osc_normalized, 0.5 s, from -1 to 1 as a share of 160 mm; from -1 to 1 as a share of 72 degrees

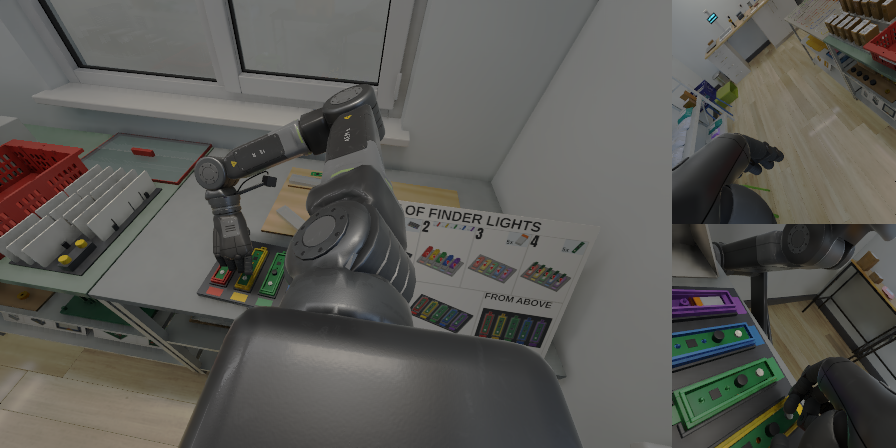R 265 -410 57, 1 1 -100, -45 89 1, 10, tips 18 29 107, 18 65 108, 6 43 74, -10 40 66, -22 39 59. L 518 139 524, 0 0 -100, -100 0 0, 96, tips 15 12 123, 21 -106 124, 4 -106 125, -13 -107 122, -28 -104 102. Base. Head -81 47. Camera 24 -81 601, 7 -67 -74, -99 -15 4

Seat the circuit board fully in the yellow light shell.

[-0.008, 0.005, -0.042, 0.000, 0.011, 0.000, 0.78, 0.000, 0.000, 0.000, 0.000, 0.000, 0.000, 0.000, 0.000, 0.000, 0.000, 0.000, 0.000, 0.000, 0.000, 0.000, 0.000, 0.000, 0.000, 0.000, 0.000, 0.000, -1.00, 0.000, 0.000, 0.000, 0.000, 0.000, 0.000, 0.000, 0.000, 0.000, 0.000, 0.000, 0.000, 0.000, 0.000, 0.000, 0.000, 0.000, 0.000, 0.000, 0.000]
